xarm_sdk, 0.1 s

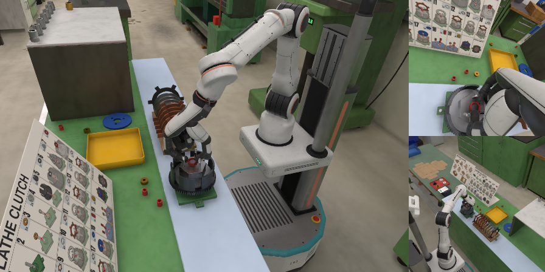R 535 284 934, -22 20 -96, 81 -51 -29, 11, tips 24 42 157, 26 84 155, 9 64 89, -14 61 79, -31 59 72. Base. Camera 718 904 1498, -27 -76 -59, -95 31 4
arm.set_servo_cartesian([535.1, 283.7, 933.7, -163.1, -2.7, 57.1])
arm.set_gripper_position(69)
arm.move_thumb(24.2, 41.9, 156.6)
arm.move_index(25.5, 84.3, 154.9)
arm.move_middle(9.2, 64.3, 89.0)
arm.move_ring(-14.3, 60.9, 79.1)
arm.move_little(-31.5, 59.4, 71.9)
base.move(0.0, 0.0, 0.0)

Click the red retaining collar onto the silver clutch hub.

arm.set_servo_cartesian([535.2, 284.0, 933.3, -163.1, -2.7, 57.1])
arm.set_gripper_position(0)
arm.move_thumb(24.6, 49.8, 153.5)
arm.move_index(26.6, 77.7, 151.9)
arm.move_middle(9.3, 64.4, 89.1)
arm.move_ring(-14.9, 60.8, 79.4)
arm.move_little(-30.9, 59.3, 71.9)
